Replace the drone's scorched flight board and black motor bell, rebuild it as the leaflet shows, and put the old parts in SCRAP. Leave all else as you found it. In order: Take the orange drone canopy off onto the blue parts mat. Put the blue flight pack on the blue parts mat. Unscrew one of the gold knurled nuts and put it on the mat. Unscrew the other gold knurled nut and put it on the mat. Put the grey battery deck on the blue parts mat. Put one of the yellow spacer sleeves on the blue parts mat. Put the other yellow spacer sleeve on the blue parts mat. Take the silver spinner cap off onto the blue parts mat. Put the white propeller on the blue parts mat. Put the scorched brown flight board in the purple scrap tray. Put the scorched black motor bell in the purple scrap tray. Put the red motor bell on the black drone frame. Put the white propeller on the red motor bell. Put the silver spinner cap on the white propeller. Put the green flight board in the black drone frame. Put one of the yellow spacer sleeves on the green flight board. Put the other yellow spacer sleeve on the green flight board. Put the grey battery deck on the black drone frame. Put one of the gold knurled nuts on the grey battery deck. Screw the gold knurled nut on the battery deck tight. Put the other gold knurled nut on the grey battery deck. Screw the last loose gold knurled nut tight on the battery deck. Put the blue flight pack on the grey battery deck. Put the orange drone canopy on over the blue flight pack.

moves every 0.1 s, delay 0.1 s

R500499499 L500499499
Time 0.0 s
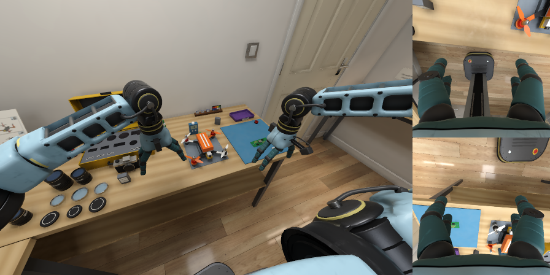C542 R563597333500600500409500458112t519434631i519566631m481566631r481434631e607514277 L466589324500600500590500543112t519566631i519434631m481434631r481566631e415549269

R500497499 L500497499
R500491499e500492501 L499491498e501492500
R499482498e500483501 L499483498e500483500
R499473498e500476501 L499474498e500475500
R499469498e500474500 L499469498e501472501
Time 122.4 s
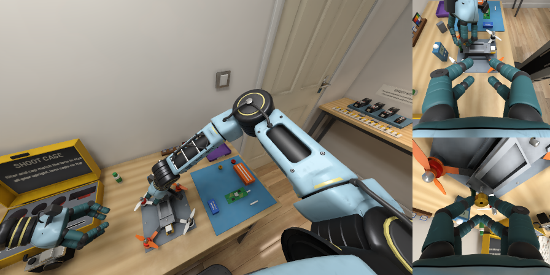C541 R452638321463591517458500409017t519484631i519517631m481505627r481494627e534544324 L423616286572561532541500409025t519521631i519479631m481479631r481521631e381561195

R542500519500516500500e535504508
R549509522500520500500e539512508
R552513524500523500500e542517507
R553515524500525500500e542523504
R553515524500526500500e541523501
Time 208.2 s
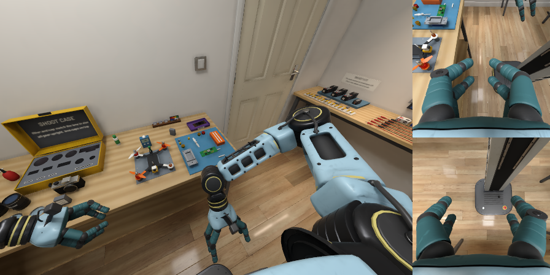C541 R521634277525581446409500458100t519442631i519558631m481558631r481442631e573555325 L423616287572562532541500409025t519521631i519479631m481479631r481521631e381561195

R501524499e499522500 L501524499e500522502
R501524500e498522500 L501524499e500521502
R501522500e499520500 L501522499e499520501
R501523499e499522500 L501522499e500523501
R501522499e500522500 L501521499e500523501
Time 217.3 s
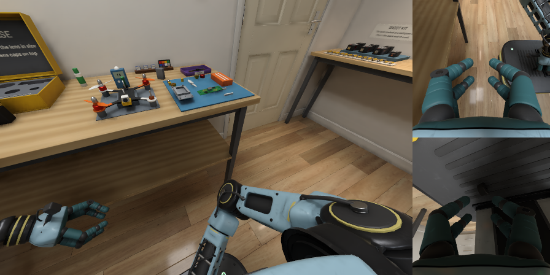C541 R493684215504590456600500509036t519474631i519526631m481526631r481474631e526603298 L423615287572562532541500409025t519521631i519479631m481479631r481521631e381561195

R502500499500518500500
R502500500500519501500
R501501500500519501500
R501501500500519500500
R501500499500519500500
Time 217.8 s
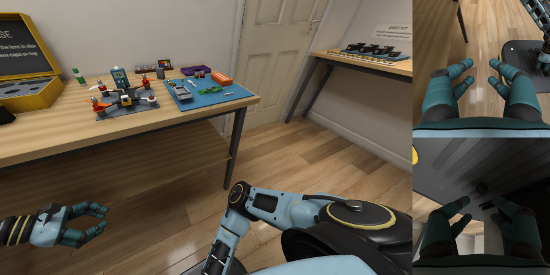C541 R493685215492590457598500481036t519474631i519526631m481526631r481474631e535606298 L423615287572562532541500409025t519521631i519479631m481479631r481521631e381561195

R502500499500519500500
R502500499500519500500
R502500499500519500500
R502500499500518500500
R501501500501518501500
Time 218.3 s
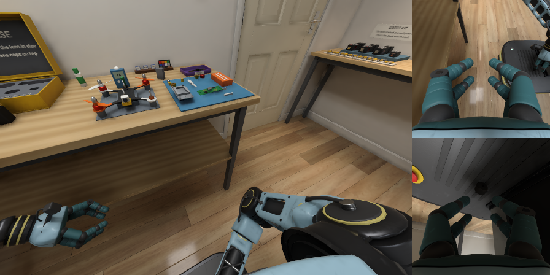C541 R494685214480590461589499454036t519474631i519526631m481526631r481474631e545611296 L423615287572562532541500409025t519521631i519479631m481479631r481521631e381561195

R501501499501519500500
R501500499500519500500
R501500499500519500500
R502500499500519501500
R501501499501519501500
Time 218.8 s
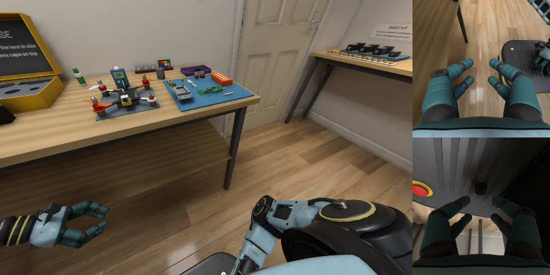C541 R494685214471590468572499431036t519474631i519526631m481526631r481474631e554615290 L423615287572562532541500409025t519521631i519479631m481479631r481521631e381562195

R501501499500519501500
R501500499500519500500
R502500499500519500500
R501500499501518500500
R501500499501518500500
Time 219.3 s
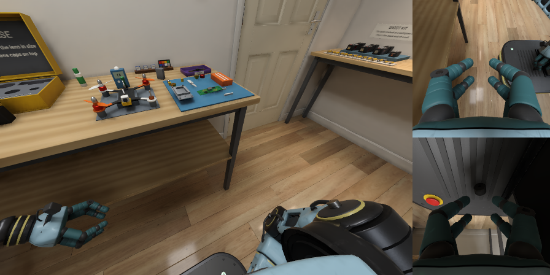C541 R494685214463590478549499413036t519474631i519526631m481526631r481474631e562617283 L423615287572562532541500409025t519521631i519479631m481479631r481521631e381562195

R501500499500519500500 L501499500
R501500499500518500500
R501500499500514501500
hold
hold
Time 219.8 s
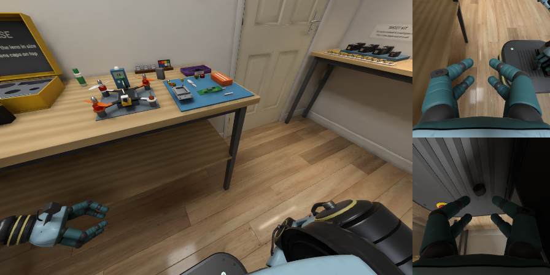C541 R494685214458590489526500403036t519474631i519526631m481526631r481474631e567619275 L423615287572562532541500409025t519521631i519479631m481479631r481521631e381562196

hold
R500500500500500500500
hold
hold
R501500500
hold
R501500500500501500500
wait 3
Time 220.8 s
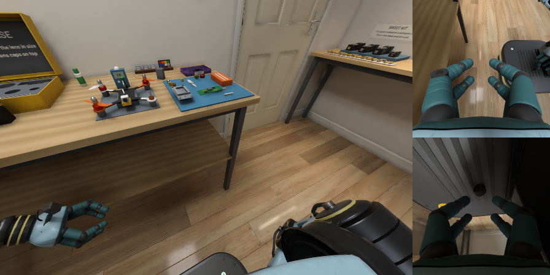C541 R494685214458590489524500403036t519474631i519526631m481526631r481474631e568619274 L423615287572562532541500409025t519521631i519479631m481479631r481521631e381562195

hold
hold
R499500500
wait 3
R500500499501490500500t500504500i500496500m500496500r500504500
R500500498501478499500t500510497i500485496m500485496r500514496
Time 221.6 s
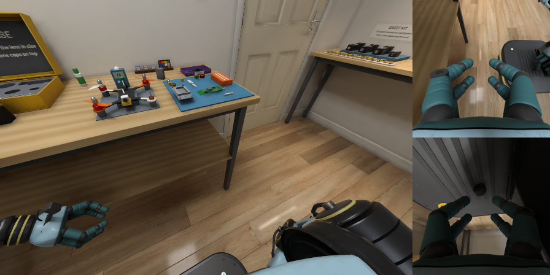C541 R493685214458590489524500403036t519474631i519526631m481526631r481474631e568619274 L423615287572562532541500409025t519521631i519479631m481479631r481521631e381562195

R500500498501467499500t500503500i500497500m500497500r500503500
R500500498500460499500t500513496i500480493m500481493r500519493
R500500497500454500500t500497501i500504501m500504501r500496501
R500500497500450500500
R501500498500447500500t500493502r500490503
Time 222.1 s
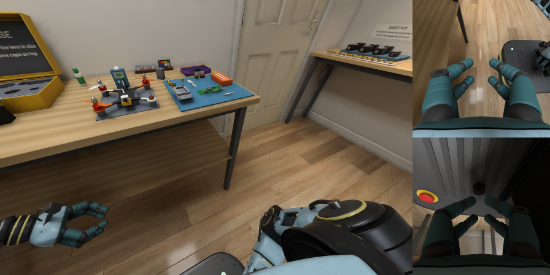C541 R493685213468591473566501425011t519485629i519512628m481512628r481488628e558617285 L423615287572562532541500409025t519521631i519479631m481479631r481521631e381562195

R502500499500445499500r500495502
R502500500500445499500
R502500501500446499500
R502500501500449499500e448478499
R501500501500453500500e465488490
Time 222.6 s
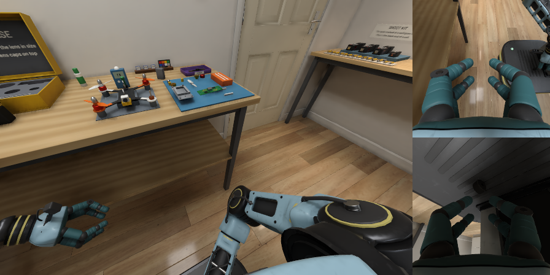C541 R495686212498591458600501496027t519478631i519521631m481521631r481478631e532607296 L423615287572562532541500409025t519521631i519479631m481479631r481521631e381562195

R501499501500459500500
R501500501500466500500e485499486
R501504501500478500500e494505487
R501509499e503509489
R501513499500497500500e505509491
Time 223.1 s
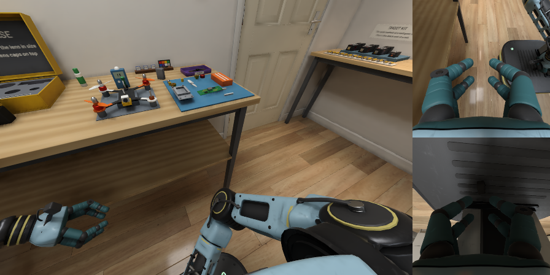C541 R496686213521591464586500552027t519478631i519521631m481521631r481478631e521604291 L423615287572562532541500409025t519521631i519479631m481479631r481521631e381562195

R501515499
R501514499
R501513498
R501510499
R501508499
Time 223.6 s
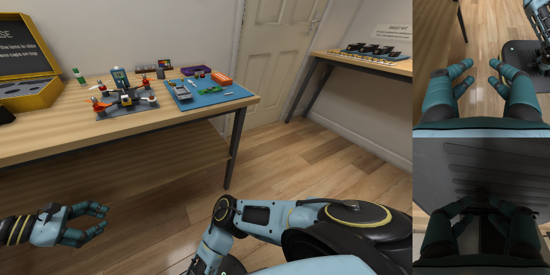C541 R496692212523591464584500554027t519478631i519521631m481521631r481478631e522607287 L423615287572562532541500409025t519521631i519479631m481479631r481521631e381562195

hold
hold
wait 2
Rt500504500i500496500m500496500r500505500
hold
Rt500504500r500505500
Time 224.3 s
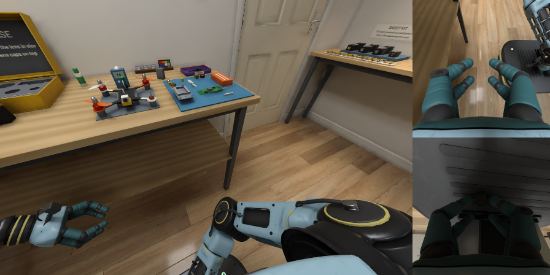C541 R496694212522591464584500554026t519479631i519521631m481521631r481479631e522608286 L423615287572562532541500409025t519521631i519479631m481479631r481521631e381562195

Rt500504500i500496500m500496500r500505500
Rt500504500i500496500m500496500r500505500
Rt500504500i500496500m500496500r500505500
Rt500504500i500496500m500496500r500505500
Rt500504500i500496500m500496500r500505500
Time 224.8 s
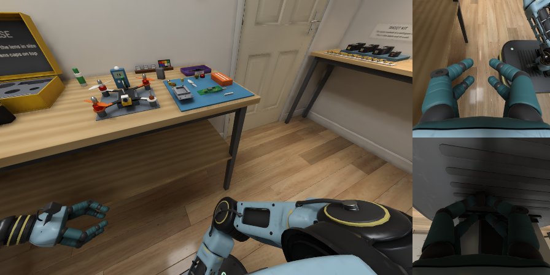C541 R496694212522591464584500554014t519485631i519515631m481515631r481486631e523608286 L423615287572562532541500409025t519521631i519479631m481479631r481521631e381562195

Rt500504500i500496500m500496500r500505500
Rt500504500i500496500m500496500r500505500
Rt500504500i500496500m500496500r500505500
Rt500499500i500501500m500496500r500504500
Rm500496501
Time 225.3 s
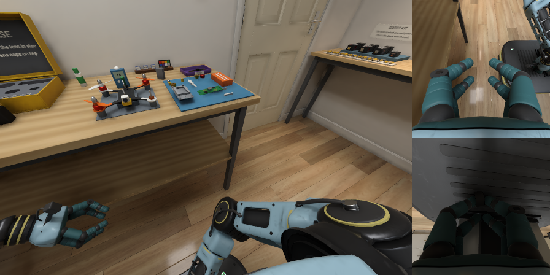C541 R496694212522591464584500554006t519489631i519511631m481510631r481493631e522608286 L423615287572562532541500409025t519521631i519479631m481479631r481521631e381562195

Rm500496501
Rt500503499i500496499m500498499r500504498
Rt500507498i500491497m500493496r500509496
Rt500505500i500495500m500497499r500502499
Rt500502499i500496499m500493498r500505498
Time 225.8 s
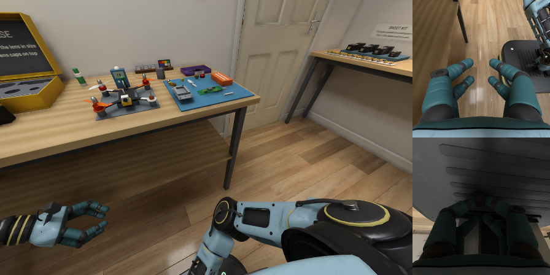C541 R496694212522591464584500554005t519490631i519511631m481508631r481495631e522608286 L423615287572562532541500409025t519521631i519479631m481479631r481521631e381562195

Rt500505497i500491496m500489495r500510495
Ri500490495m500488495r500511495
Rt500506498m500488495r500512495
Rt500507498m500488495
hold
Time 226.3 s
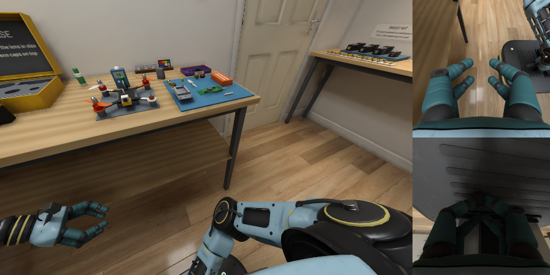C541 R496694212522591464584500554004t519490631i519510630m481506631r481495631e522608286 L423615287572562532541500409025t519521631i519479631m481479631r481521631e381562195

hold
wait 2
R500498500
R501496500
R501495500
R501494499
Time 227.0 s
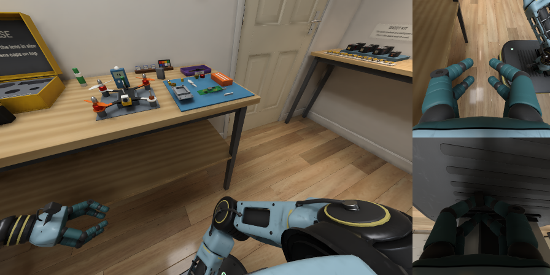C541 R496693212522591464584500554004t519490631i519510631m481506632r481495632e522608287 L423615287572562532541500409025t519521631i519479631m481479631r481521631e381562195

R500493499
hold
R500497500
hold
hold
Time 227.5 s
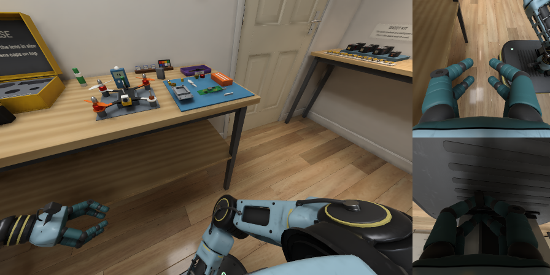C541 R496691212522591464584500554004t519490631i519510631m481506632r481495632e522607288 L423615287572562532541500409025t519521631i519479631m481479631r481521631e381562195

hold
R500493502
R499486504
R498478508
R498473512500502499500
R499469518501509495500
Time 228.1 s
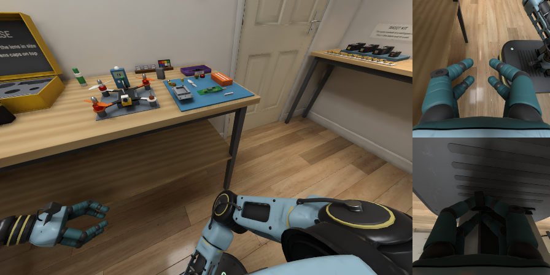C541 R495686214522591464584500554004t519490631i519510631m481506632r481495632e522606290 L423615287572562532541500409025t519521631i519479631m481479631r481521631e381562195

R501468524501517491500
R504467531502523488500
R507467537502527487500
R510468544502530486500
R512469549502533485500
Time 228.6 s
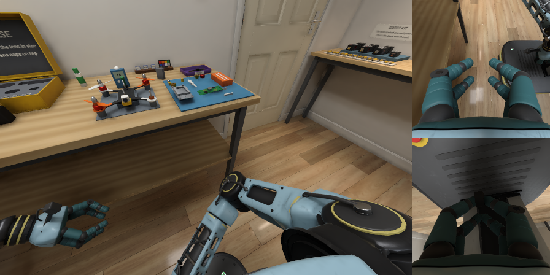C541 R497671226523589460595487527004t519490631i519510631m481506632r481495632e528600303 L423615287572562532541500409025t519521631i519479631m481479631r481521631e381562195

R515470554502535485500
R517471557502537485500
R519471560502539485500
R520471562502540485500
R521471563502542486500e566464514
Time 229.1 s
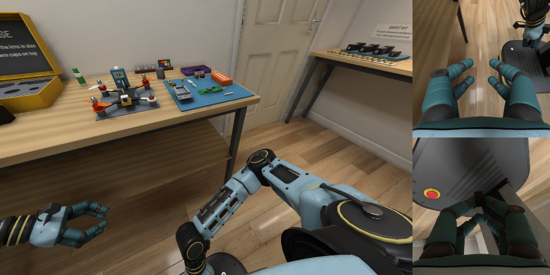C541 R503658250517585451590466473004t519490631i519510631m481506632r481495632e550590318 L423615287572562532541500409025t519521631i519479631m481479631r481521631e381561195

R521471563503543487500
R521471564504544488500
R521470563505544488500
R521470563505545489500
R521470562506545489500
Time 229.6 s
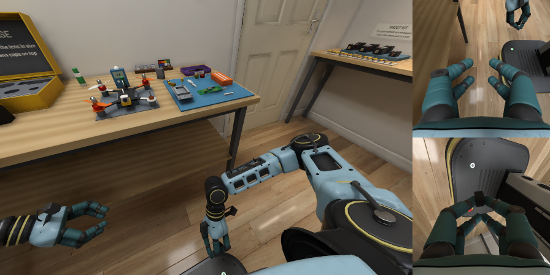C541 R511645278499587450548456424004t519490631i519510631m481506632r481495632e580574320 L423615287572562532541500409025t519521631i519479631m481479631r481521631e381561195

R521471560507545490500
R520472559508544490500
R519473556509543491500
R518474554510542492500
R517475551511541492500
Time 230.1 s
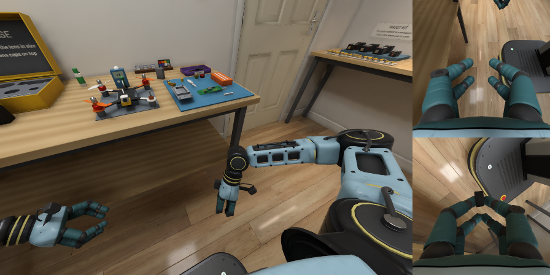C541 R519633304483593467483464408004t519490631i519510631m481506632r481495632e600562310 L423615287572562532541500409025t519521631i519479631m481479631r481521631e381561195

R515477548512539492500
R514479543512537492500
R512480539512535492500
R511482534512532492500
R509484530511530492500
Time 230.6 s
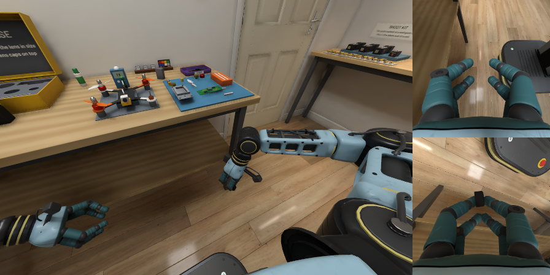C541 R525623325483598494431484429004t519490631i519510631m481506632r481495632e606557304 L423615287572562532541500409025t519521631i519479631m481479631r481521631e380561195

R507488524511527493500e496495506
R506490519510524494500
R504494511507516496500
R501497505504508498500
hold
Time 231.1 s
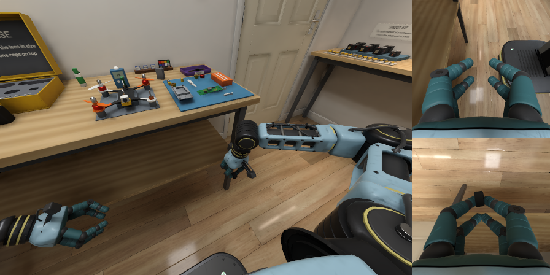C541 R528619334493599512410499457004t519490631i519510631m481506632r481495632e605556306 L423615287572562532541500409025t519521631i519479631m481479631r481521631e381561195

hold
hold
R501499499
R501498499 L500498499
R501495500t500507496i500492497e500495501 L500495499e500495501
R500491500e499491501 L500491500e500491501
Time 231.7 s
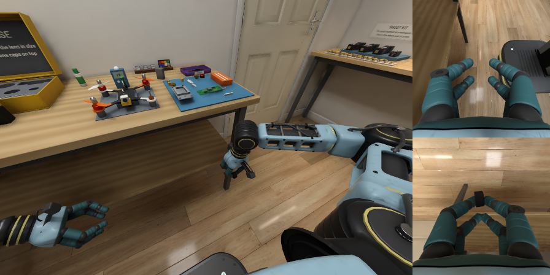C541 R528618334494599513410500457004t519490631i519510631m481506632r481495632e605556306 L423615287572562532541500409025t519521631i519479631m481479631r481521631e381561195

R500487500e499486501 L501487500e500487501
R500483499e499483501 L501483500e500483501
R500479499e499479501 L500479499e500480501
R500475499e499476501 L500475499e500476500
R501472500e500474500 L500472499e500474500
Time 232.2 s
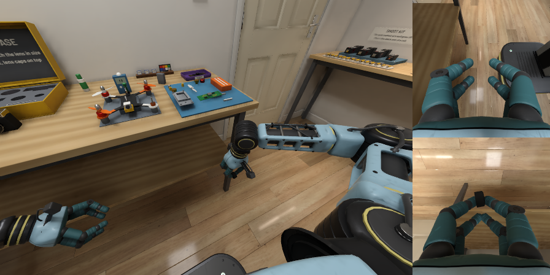C541 R528619334494599513410500457004t519491630i519511631m481506632r481495632e605557306 L423615287572562532541500409025t519521631i519479631m481479631r481521631e381562195

R501469500e500473500 L501469499e500472500
R501468499e500472500 L501468500e500472500
R500469499t500506498i500491496e499472501 L500469500e500472500
R500470499e499472501 L500470500e500472501
R500471500e499472501 L500471499e500472500
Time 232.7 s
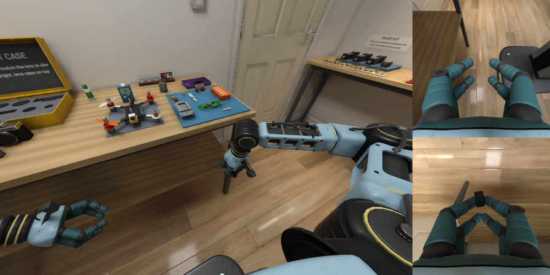C541 R528617334494599513410500457004t519491630i519511631m481506632r481495632e605557306 L423613287572562532541500409025t519521631i519479631m481479631r481521631e381562195

R501472499e499472501 L501472499e500473500
R501473499e499473501 L501472499e500474500
R500474499e499475501 L501474500e500475501
R500474500e499475501 L500474500e500474501
R500473500e499473501 L500473500e500473501
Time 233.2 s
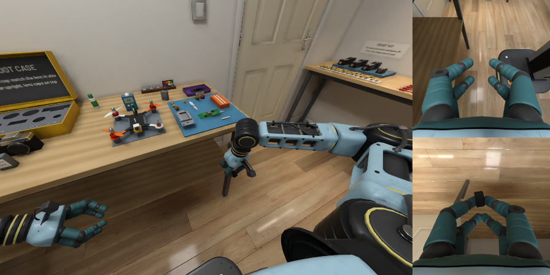C541 R528617334494599513410500457004t519491630i519511631m481506632r481495632e605556306 L423613287572562532541500409025t519521631i519479631m481479631r481521631e381562195

R501472500e500472501 L500472499e500472500
R501473499e500473501 L500473499e500474500
R501474499e500475500 L501474499e500476500
R500477499e499477501 L501477499e500477501
R500475499e499476501 L501475499e500476501
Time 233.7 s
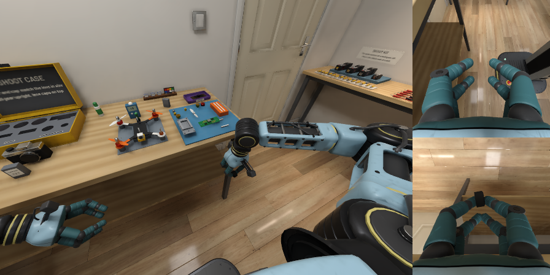C541 R528617334494599513410500457004t519491630i519511631m481506632r481495632e605556306 L423613287572562532541500409025t519521631i519479631m481479631r481521631e381562195

R500475499e499475501 L500475499e500475501
R500474499e499474501 L500474499e500475501
R501475499e499475501 L500475499e500475501
R501475500e499475501 L501475500e500476501
R501474500e499475501 L501474500e500475501
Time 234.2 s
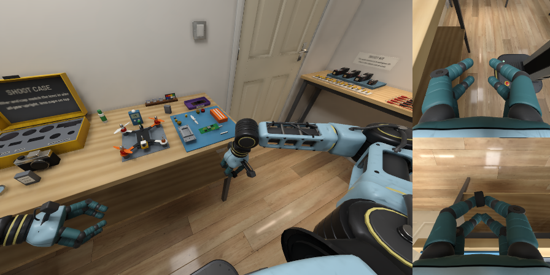C541 R528617334494599513410500457004t519491630i519511631m481506632r481495632e605556306 L423613287572562532541500409025t519521631i519479631m481479631r481521631e381562195

R500474499e499474501 L501474499e500475501
R500473499e499474501 L500473499e500474501
R500472499e499474501 L500473499e500474501
R501474499e499474501 L500474499e500474501
R501474499e499474501 L501474499e500474501
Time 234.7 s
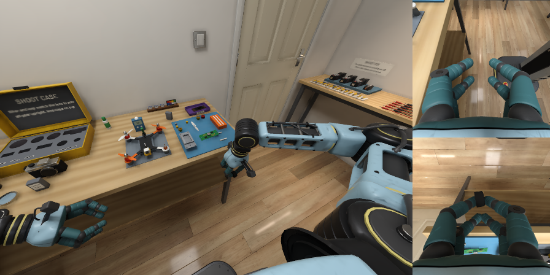C541 R528617334494599513410500457004t519491630i519511631m481506632r481495632e605556306 L423613287572562532541500409025t519521631i519479631m481479631r481521631e381562195

R501474499e499474501 L501474499e500475501
R500474500e499475501 L500473499e500475501
R500474499e499475501 L500474499e500475501
R501474499e499475501 L500474500e500475501
R501473499e500474501 L501474500e500475501
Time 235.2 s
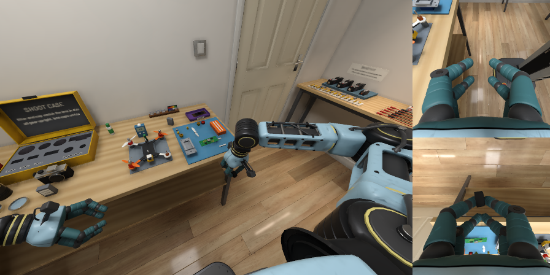C541 R528617334494599513410500457004t519491630i519511631m481506632r481495632e605556306 L423613287572562532541500409025t519521631i519479631m481479631r481521631e381562194

R501474500e499474501 L501474499e500475501
R500474499e499474501 L501473499e500475501
R500474499e499475501 L500474499e500475501
R500474499e499475501 L500474499e500475501
R501475499e499475501 L500475499e500475501
